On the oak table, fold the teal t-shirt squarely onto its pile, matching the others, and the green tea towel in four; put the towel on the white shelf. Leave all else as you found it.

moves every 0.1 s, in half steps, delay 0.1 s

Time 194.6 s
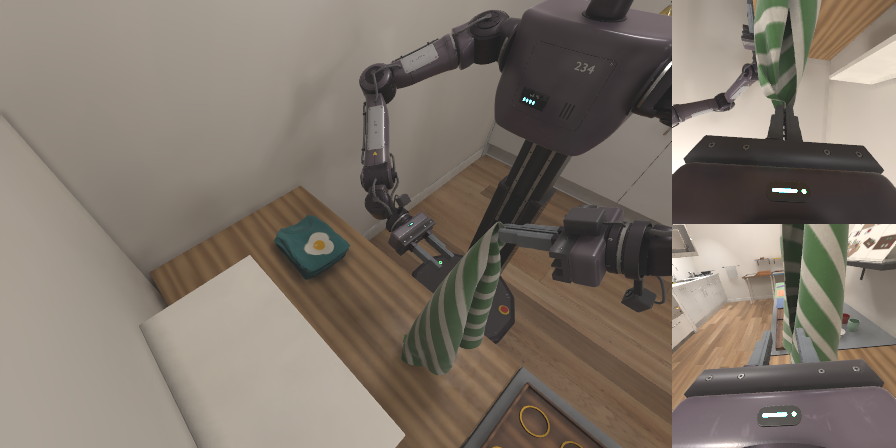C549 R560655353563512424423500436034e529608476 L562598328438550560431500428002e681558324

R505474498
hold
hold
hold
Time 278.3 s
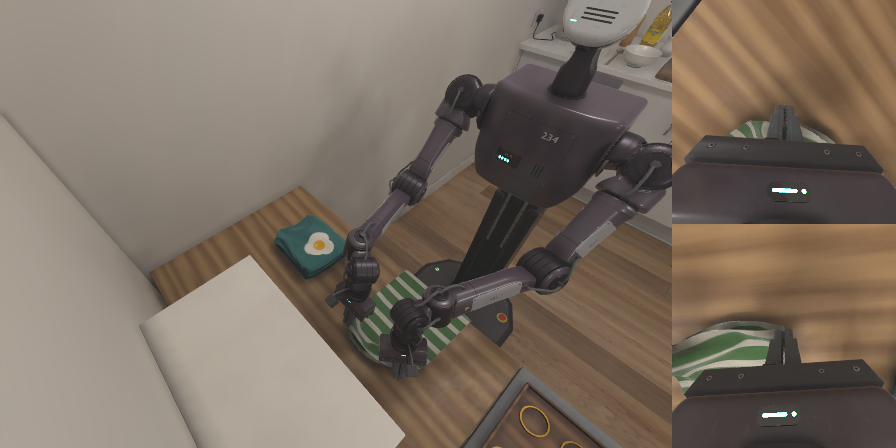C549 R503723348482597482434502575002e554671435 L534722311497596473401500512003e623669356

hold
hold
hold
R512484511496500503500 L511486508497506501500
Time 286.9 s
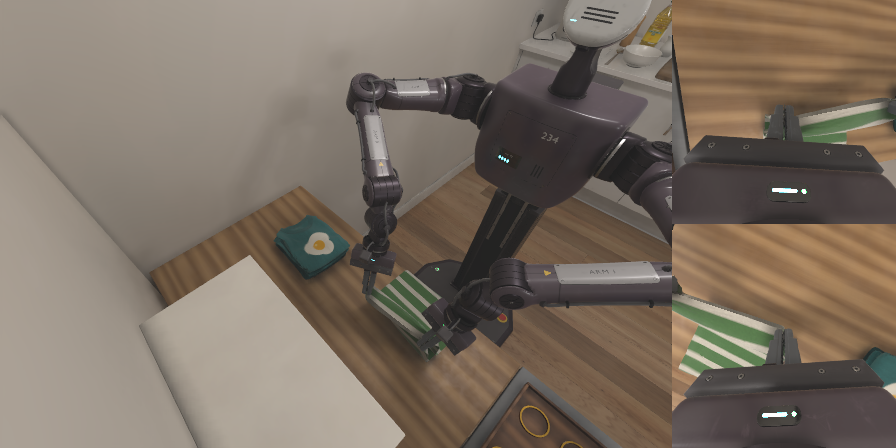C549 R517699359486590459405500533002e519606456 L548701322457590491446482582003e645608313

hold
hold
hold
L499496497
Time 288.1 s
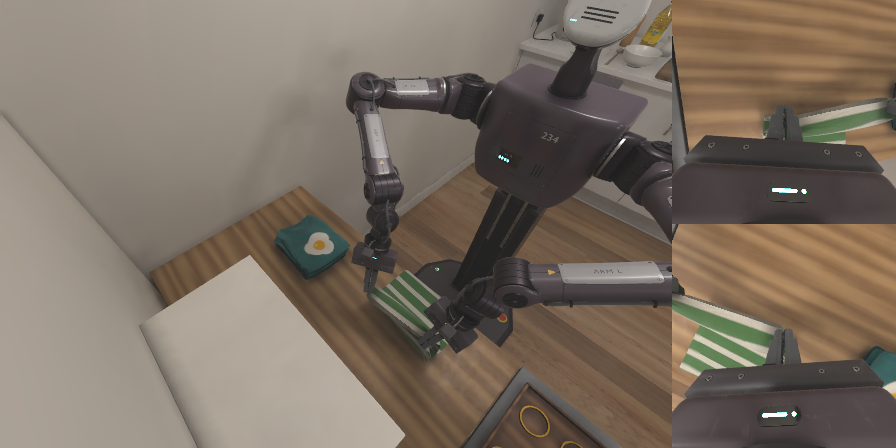C549 R518698360485589456406500533002e519606458 L549700324455589491447481583003e647608313

R529490530488500505500e497500539 L534488525498500512500
R531494531488500505500e497506539 L534492525498502512500
R530496532486500504500e498508542 L532496524497502514500
R532500533483498507500 L536500526497500519500
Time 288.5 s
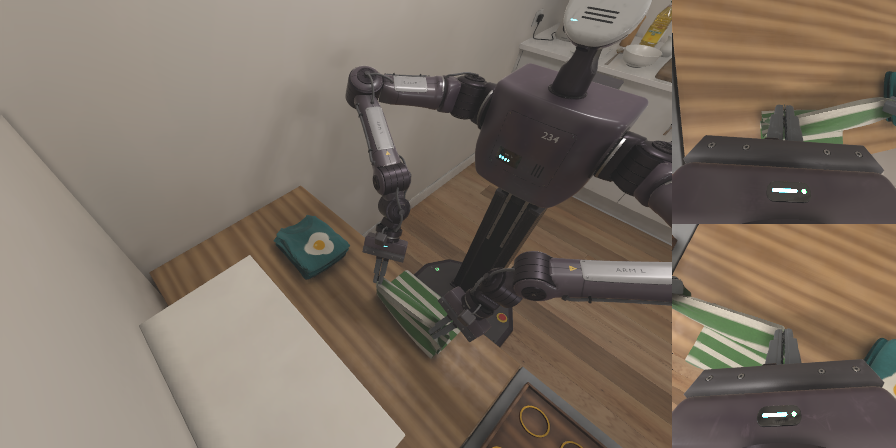C549 R526697366482584448405500533002e518606467 L557699330447584490449478583003e656610311

R536502535480498507500 L541502529495500522500e560522494
R538506539477500508500 L544504533494502524500e564524498
R540510540475500509500e507546567 L543506534495502527500e568530500
R541512538475500509500e513562573 L543510534495500527500e571548507
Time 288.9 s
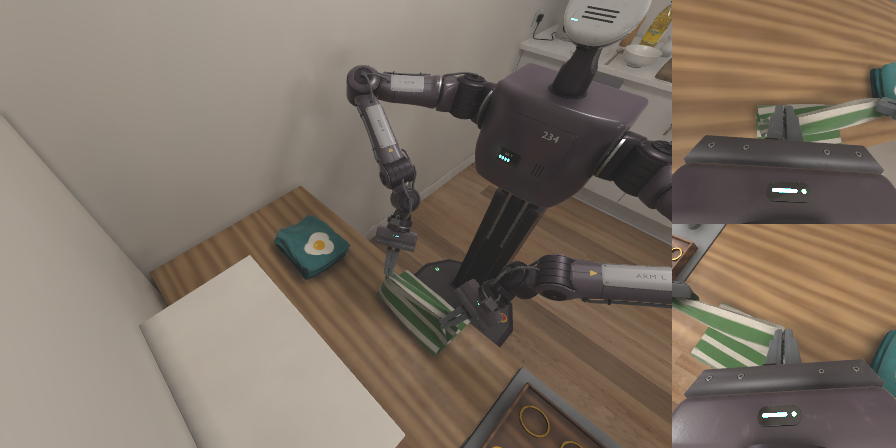C549 R534699373479574436405500532002e518610478 L565701337434574487453473584003e669614310

R537512536477500508500e518566571 L542512532494500524500e573560512
R534516534477500508500e522564560 L539516528495500522500e564560516
R532522533480500507500e524562545 L537520524493502521500e545556518
R528528533482502508500e522562530 L536524522491502520500e530552516
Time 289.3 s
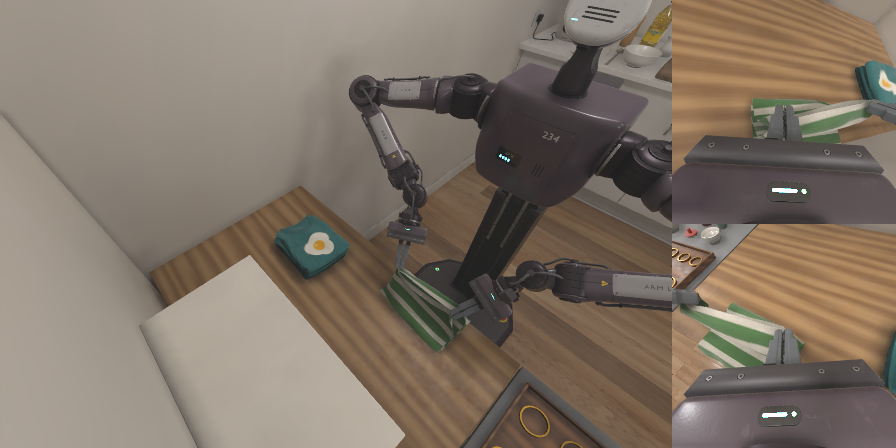C549 R543703381476562425405501532002e522624493 L574705345423562486458468585003e683625312

R527532530480502507500e522564519 L534528521491500520500e520556518
R523532528480500507500e519558506 L531530519491500520500e509554516
R520530527481502510500e518554501 L529530518492500519500e505550516
R516528525484502509500e520550502 L526526514491500516500e507544517
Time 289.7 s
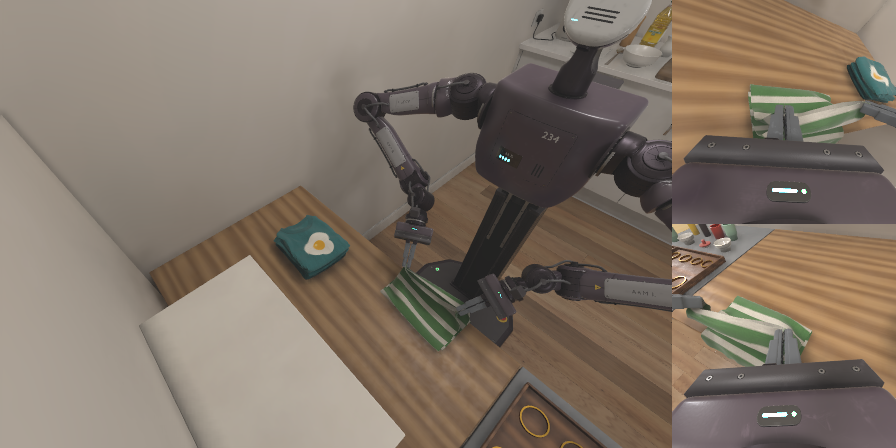C549 R550711387473550418405501531002e526637497 L581713350415550484464466587003e687637315

R514524524489502508500 L522520510492500511500
R506512515 L514510503
hold
R494496503
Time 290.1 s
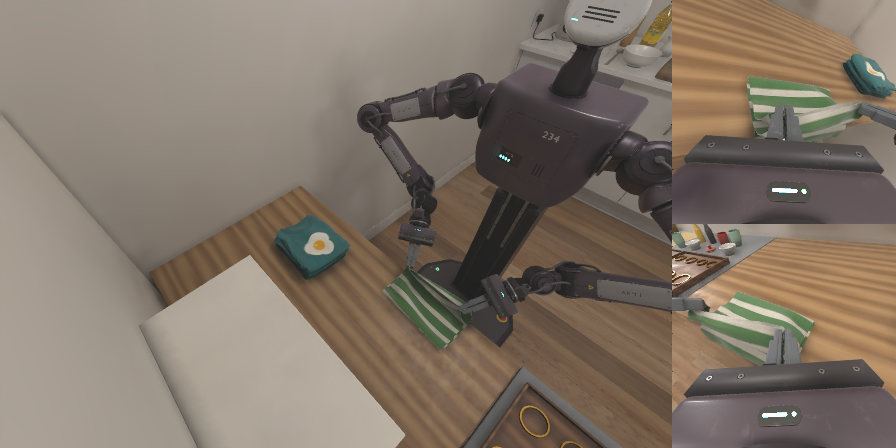C549 R553716390472544415405500532002e529646496 L585717353412545483466467588003e687645318

hold
hold
hold
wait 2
R477472488507502499500 L485474478501498494500
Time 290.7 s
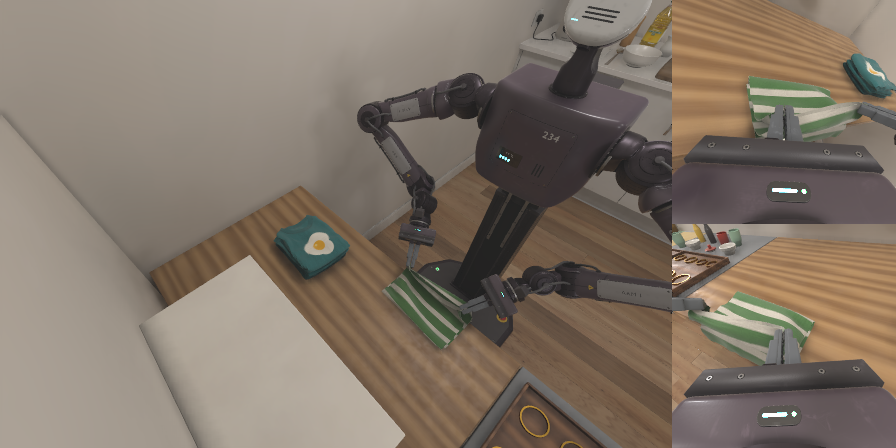C549 R553716390472544415405500532002e529646496 L584717353412545483466467588003e687645318

R461450472516502495500 L469452465503498486500
R455446469519500494500 L462446461506498481500
R455450469519500494500 L462450461506498481500
R457456470519500494500 L462456461506498481500
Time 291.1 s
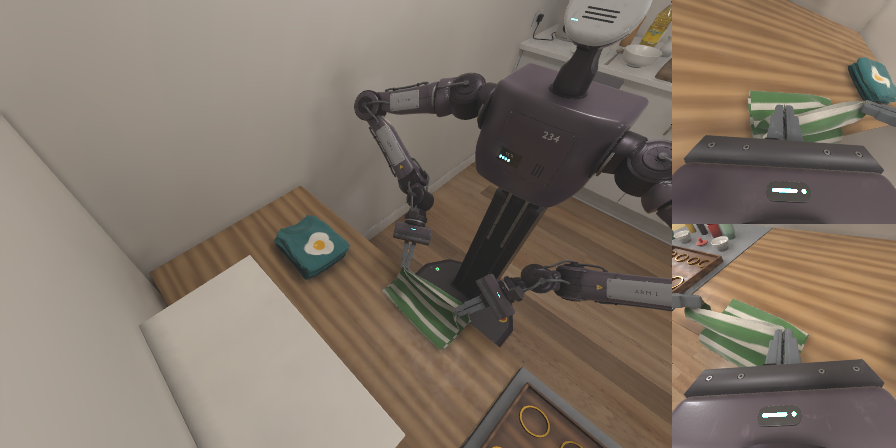C549 R547708384474555421405501532002e527637498 L578709348418555485462467586003e689637316

R457462470521500495500 L464462462506496481500
R454468468521500495500 L463468459503498481500
R452474467518502496500e476470455 L461474458503500481500
R453478465516502495500 L459480458503498481500e445478484
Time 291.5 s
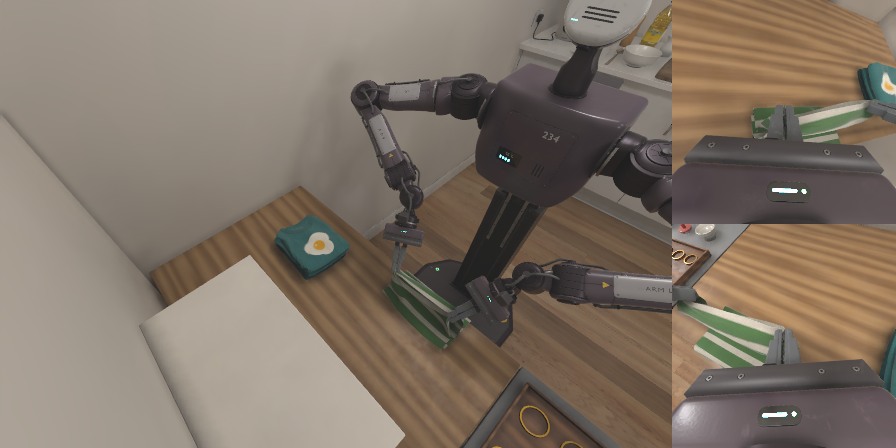C549 R538701377477567430405501531002e523629495 L569703340427567487456469585003e685630313

R453480465518500496500 L460482460501498482500e440478486
R455484469518500496500 L461484463501500482500e438478489
R461488472516502495500 L464488465502500483500
R464494474514502496500 L468494467501500485500
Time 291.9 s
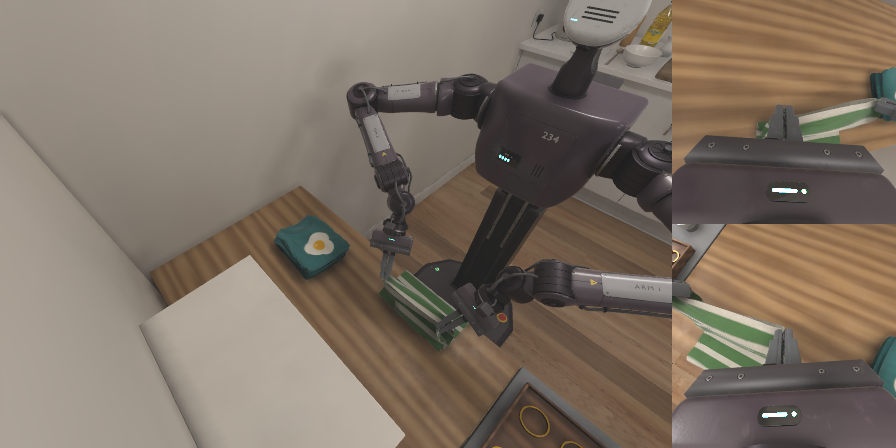C549 R529698369480577439405500532002e519625483 L560700332437577488452474584003e672625310

R464500474510500499500 L471500470501500489500
R466508475510500499500 L472504471500500491500
R468512478508500498500 L473508474500500491500
R475510484508500498500 L479508480500500491500
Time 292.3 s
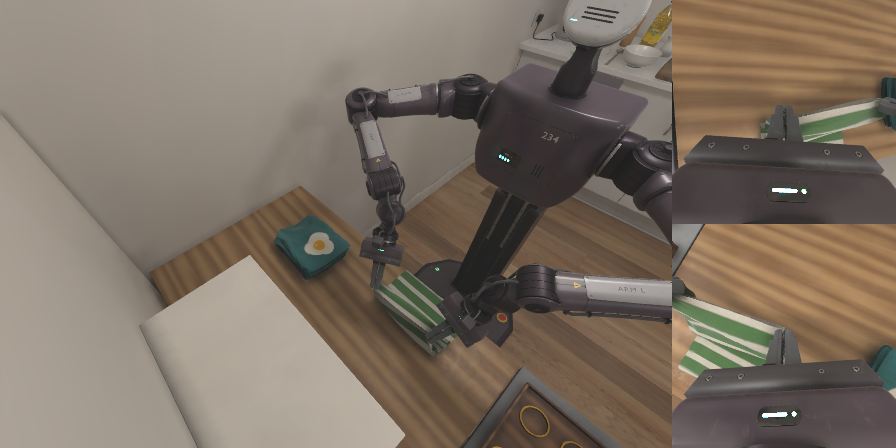C549 R522700363482582446405500532002e518624473 L553701326444582489450477583003e662624310

R484506491507500499500 L489506487501500494500
R496500503502500501500 L502498496500500500500
R509494512494500503500 L513494505497500505500
R520490522491500504500 L524490515498500508500
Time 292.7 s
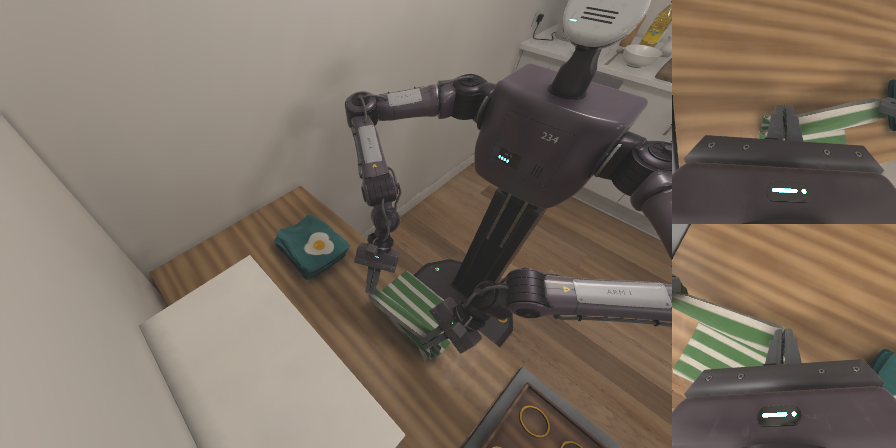C549 R520702361483584448405500532002e518624469 L551703324446584489449477583003e658624311

R525490529491500504500 L531490523497500510500
R529492531491500504500 L534492525497500510500
R529494531491500504500 L534494525497500510500e540502497
R528498529488500505500e504502539 L533498523498502512500e542502502
